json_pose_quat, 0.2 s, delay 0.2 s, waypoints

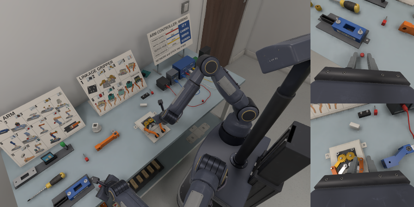R 482 30 59, 58 -27 -77, -42 -91 0, 28. L 480 533 32, 68 14 -72, 20 -98 0, 30. Base. Camera 37 556 1007, 43 -49 -76, -80 -60 -6
{"right": {"position": [0.482, 0.030, 0.059], "rotation": [0.073, 0.920, -0.201, 0.330], "gripper": 0.028}, "left": {"position": [0.480, 0.533, 0.032], "rotation": [0.036, -0.923, -0.096, -0.370], "gripper": 0.030}, "base": [0.000, 0.000, 0.000]}

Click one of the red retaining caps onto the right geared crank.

{"right": {"position": [0.523, -0.040, 0.099], "rotation": [0.028, 0.945, -0.087, 0.313], "gripper": 0.038}, "left": {"position": [0.494, 0.534, 0.016], "rotation": [0.041, -0.922, -0.094, -0.373]}, "base": [0.000, 0.000, 0.001]}
